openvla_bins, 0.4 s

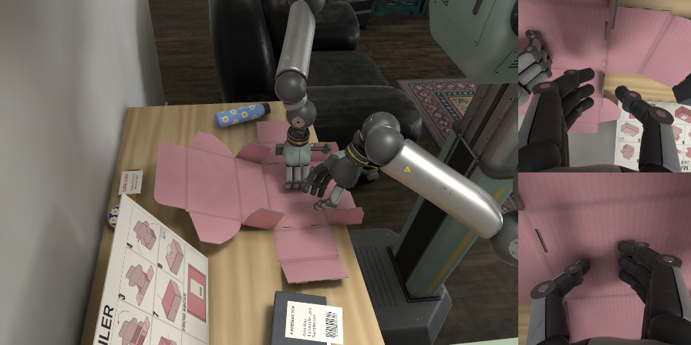R 98 16 1152, -3 70 71, 11 71 -69, 37, tips 0 -28 144, 23 26 146, 0 26 146, -23 26 146. L 143 61 963, -49 64 59, 11 72 -69, 28, tips 0 24 145, 23 -22 147, 0 -22 146, -23 -22 147. Base. Camera 852, 3 -70 -72

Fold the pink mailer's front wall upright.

128 128 128 128 128 128 79 128 128 128 128 128 128 128 128 128 128 128 128 158 130 134 127 119 136 56 128 128 128 128 128 128 128 128 128 128 128 128 128 128 128
